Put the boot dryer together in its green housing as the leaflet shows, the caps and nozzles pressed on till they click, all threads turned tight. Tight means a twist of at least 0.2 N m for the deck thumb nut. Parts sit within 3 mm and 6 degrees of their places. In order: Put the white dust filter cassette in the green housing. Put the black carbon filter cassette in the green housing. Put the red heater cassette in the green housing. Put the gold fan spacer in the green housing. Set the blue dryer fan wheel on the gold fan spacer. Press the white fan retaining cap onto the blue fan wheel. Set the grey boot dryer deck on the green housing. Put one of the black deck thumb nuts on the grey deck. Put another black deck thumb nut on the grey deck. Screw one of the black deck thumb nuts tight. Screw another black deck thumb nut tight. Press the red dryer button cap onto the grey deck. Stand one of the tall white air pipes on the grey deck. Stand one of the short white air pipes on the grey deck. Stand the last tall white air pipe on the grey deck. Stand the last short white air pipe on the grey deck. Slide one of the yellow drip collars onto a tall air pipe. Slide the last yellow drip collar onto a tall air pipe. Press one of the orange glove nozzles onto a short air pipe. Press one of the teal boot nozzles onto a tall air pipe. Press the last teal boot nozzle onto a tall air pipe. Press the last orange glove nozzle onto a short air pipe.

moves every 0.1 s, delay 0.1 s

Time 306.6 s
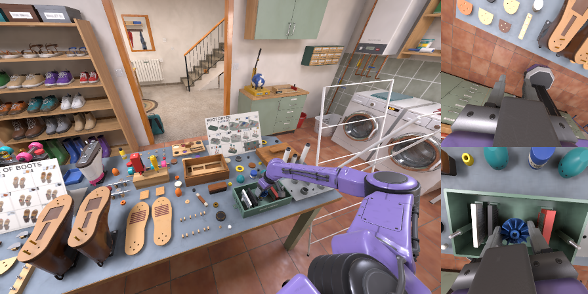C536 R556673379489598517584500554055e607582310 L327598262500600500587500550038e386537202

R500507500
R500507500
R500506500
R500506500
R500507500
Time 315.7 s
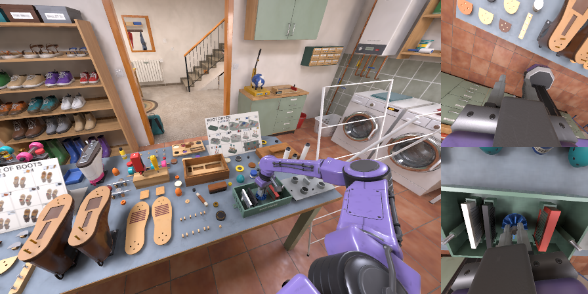C536 R556675380500600501584499554014e598580320 L327598262500600500587500550038e386537203

R501507500
R501504500
R500501500
R500499500
R500498500
hold
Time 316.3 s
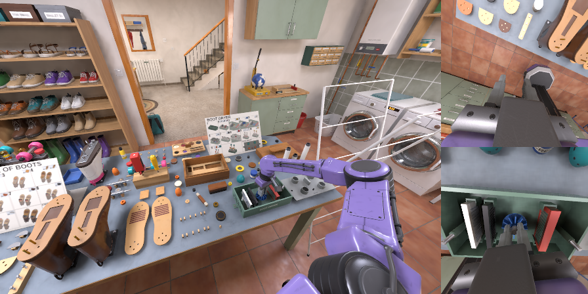C536 R556675378500600500584500554014e598579318 L327597262500600500587500550038e386536202

hold
hold
R500498500500500500510
R500496500
R500487499499498500500
R501478499498496499500
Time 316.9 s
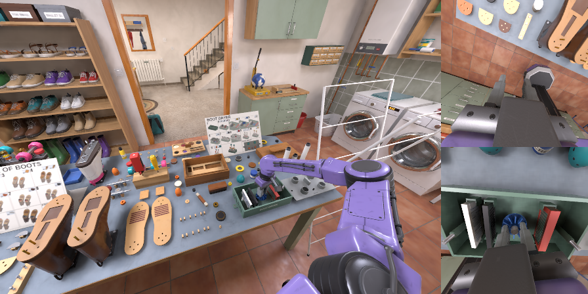C536 R556675378500600500584500554024e598579318 L327597262500600500587500550038e386536202

R504465499493488495500
R508456500489480491511
R513454502487476489500
R516458504488476488500e490491508
R516468504491481490500
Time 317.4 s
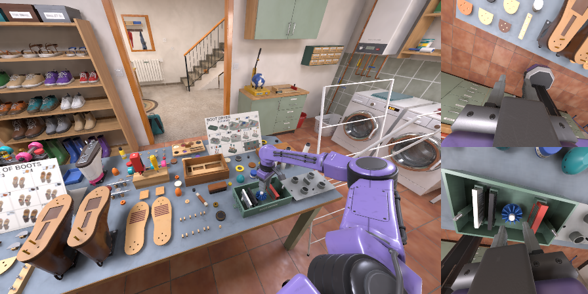C536 R559659379510599490571500571035e597575319 L327597262500600500587500550038e386536202

R514479503493486492500
R510489502
hold
hold
hold
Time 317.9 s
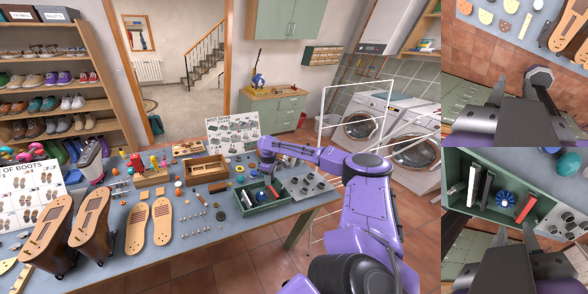C536 R563653380521597485559500581035e595575320 L327598262500600500587500550038e386537202

R500500500
hold
B503500499
B514500498
B528500495
B543500493
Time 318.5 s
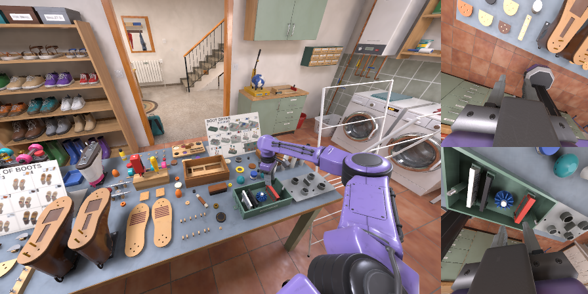C536 R563652381520597485559500581035e594576323 L327598262500600501587500550038e385537204

B553500491
B560499490
B562499488
B561499490
B555500493
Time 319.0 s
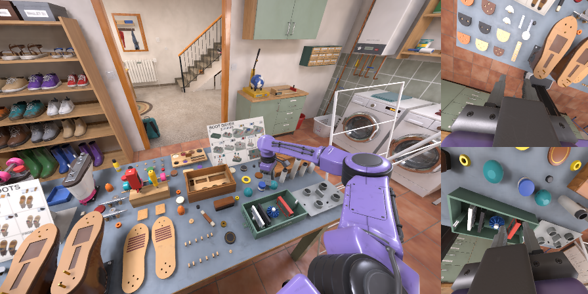C536 R564653380521597485559500581035e596575320 L327599262500600500587500550038e386537202

B545500494
B532500494
B517500496
B507500495
B508500486
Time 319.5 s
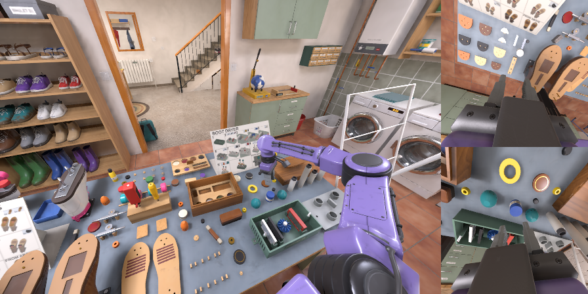C537 R564653379521597484559500581035e596575319 L327599262501600500587500550038e386537201

B516499471
R500502502 L499501504 B526499456
R499504506 L498503510 B534498445
R500503505 B540498436
R502501501 L501500504 B543497428
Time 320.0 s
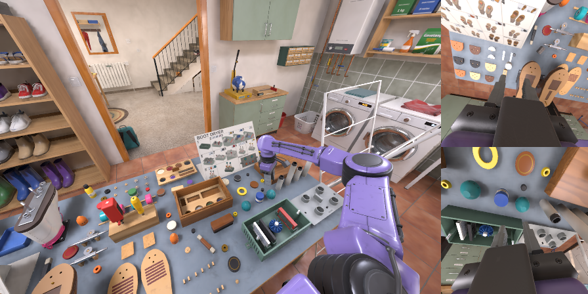C536 R564653380521597485559500581035e595575321 L327599262500600500587499550038e388537198

B546497424
R503500498 B546497423
B545497426
B542497430
B538497438
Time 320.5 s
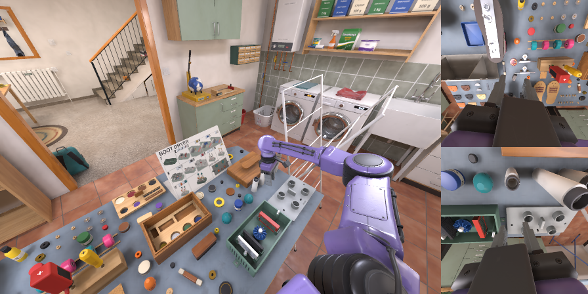C536 R564653379521597485559500581035e595575320 L327599263500600500587500550038e388537198

B531498449
R501499498 L502498497 B524499462
R500498498 B515499476
L500499495
R498498499 L499500495
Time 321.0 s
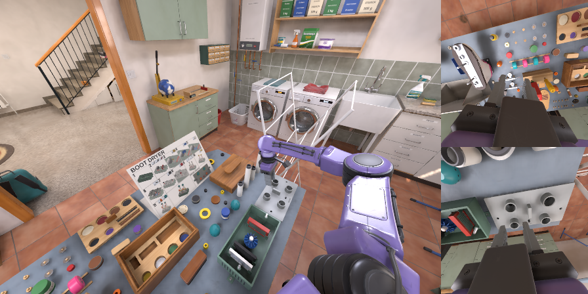C537 R564653379521597484559500581035e595575319 L327598262500600500587500550038e386537201

hold
R499499499
hold
hold
hold
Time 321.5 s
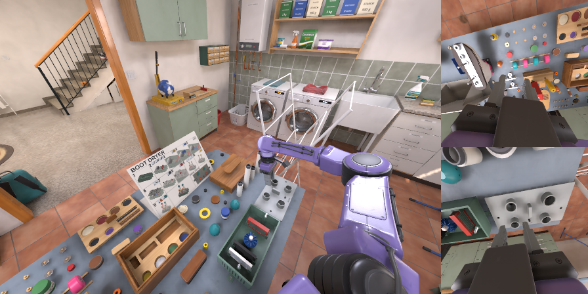C536 R563653380521597485559500581035e595575320 L327598262500600500587500550038e386537202

R500499499
hold
hold
L500500500
hold
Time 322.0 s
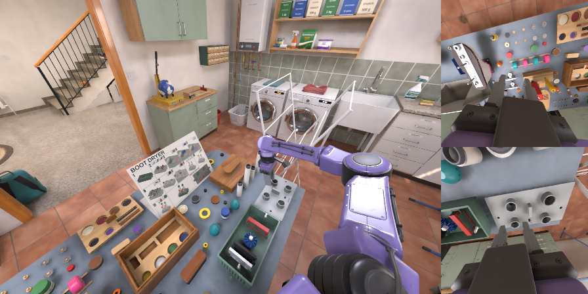C536 R563653380521597485559500581035e595575321 L327598262500600500587500550038e386537203

hold
R507506502
R515513505
R526524509500501500500
R533532512
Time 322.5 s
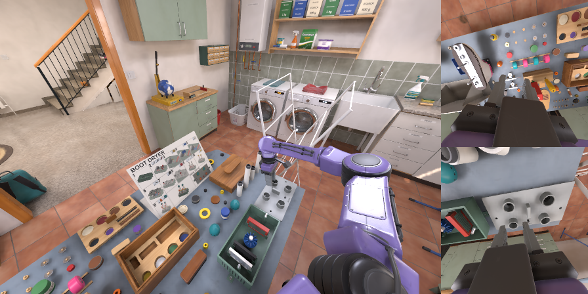C536 R566655381521597485559500581035e595576321 L327598262500600500587500550038e386537203

R534536511
R530535510
R521529507
R512521504501501499500
R506512502
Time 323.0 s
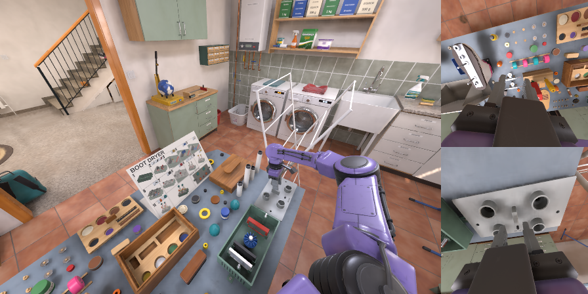C536 R578669385521597484559501580035e593579322 L327598262500600500587500550038e386537202

hold
R501502500500500500500
hold
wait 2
R500510499
R500520499
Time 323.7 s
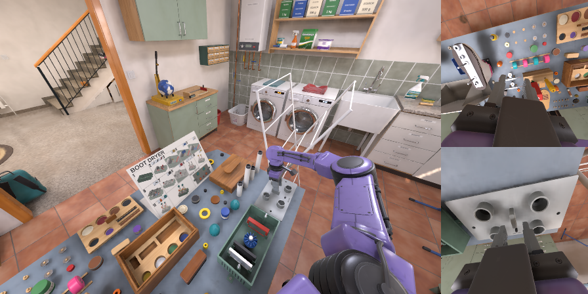C536 R579671385521596484560500580035e592580323 L327598262500600500587500550038e386537202

R501526498
R501524498
R500516499
hold
hold
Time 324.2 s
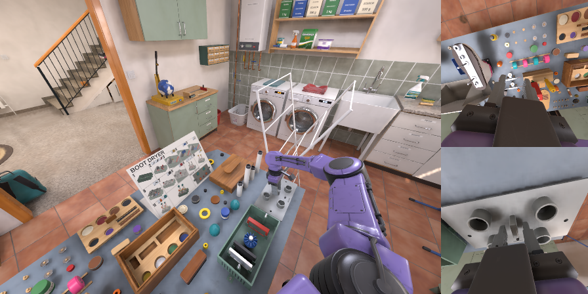C536 R579680384521596484560500580035e589583325 L327598262500600500587500550038e386537202

R500500500501500500464
hold
hold
hold
hold
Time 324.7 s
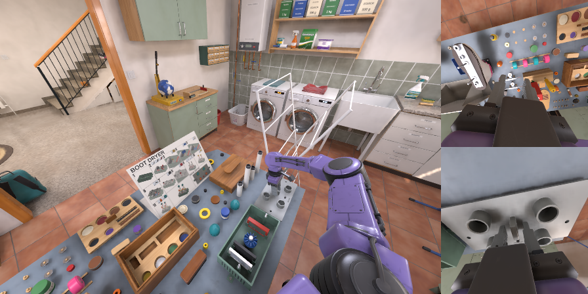C536 R579680384521597485560499580035e589583325 L327598262500600500587500550038e386537202

hold
hold
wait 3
R500487500
R499473499e512493492
R497453496e521489486
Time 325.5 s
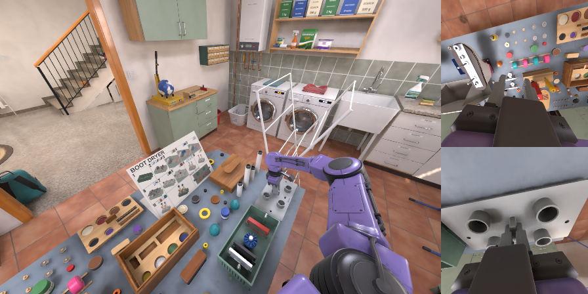C536 R579680384521597485560499580011e590583324 L327598262500600500587500550038e386537202

R494440491
R488436483
R481439475
R473450465499500500500
R466461457
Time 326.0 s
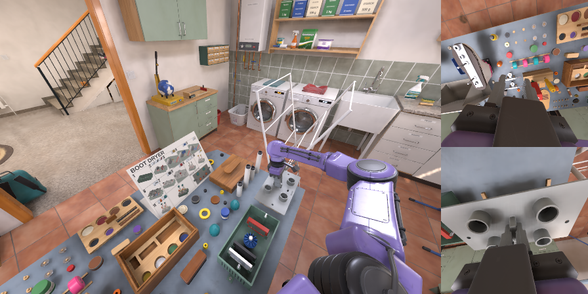C536 R576658380521597486560499580011e600578317 L327599262500600500587500550038e386537202

R461475450
R458487446
R457497444
R457504443
R457508443
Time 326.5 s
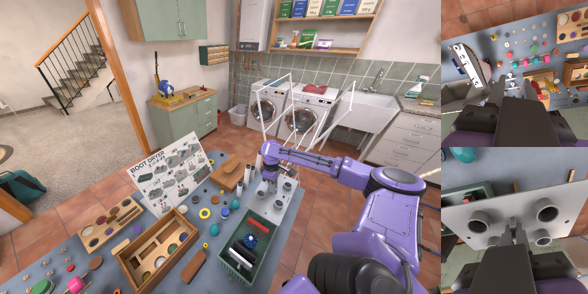C536 R560648361521597485560499580011e606579310 L327599262500600500587500550038e386537202

R457511443
R457513443
R458515444
R460517447e483495518
R465518453e481497519
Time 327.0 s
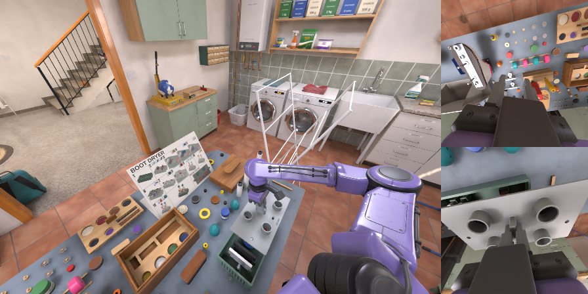C536 R542652338521597485560499580011e605578312 L327599262500600500587500550038e386537202

R473518464
R482516476
R491511486
hold
R499501497
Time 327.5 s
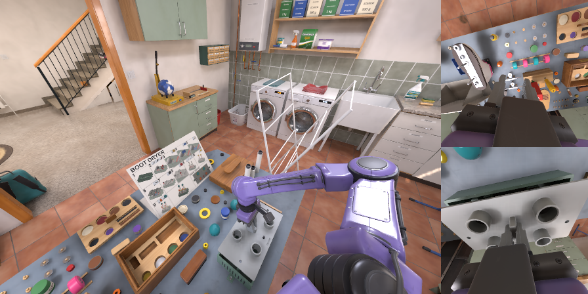C536 R532659324521597485560499580011e598576318 L327598262500600500587500550038e386537202

hold
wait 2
R500501500 L500500500
R500503500
R500505500
R500506500
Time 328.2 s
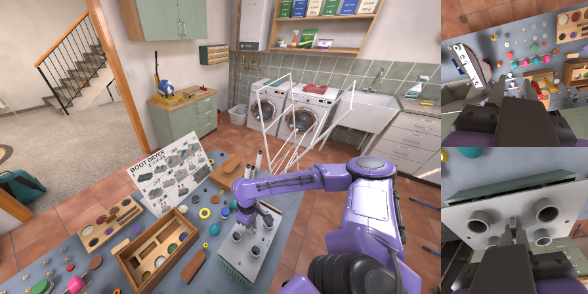C536 R532660323521597485560500580011e598577319 L327598262500600500587500550038e386537202

R500506500
R500506500
R500505500
R500505500
R500505499
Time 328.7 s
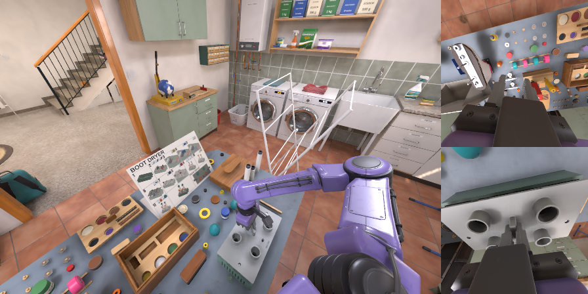C536 R532663323521597485560500580011e597577319 L327598262500600500587500550038e386537202

R500506499
R500506500
R500506500
R500505500
R500505499
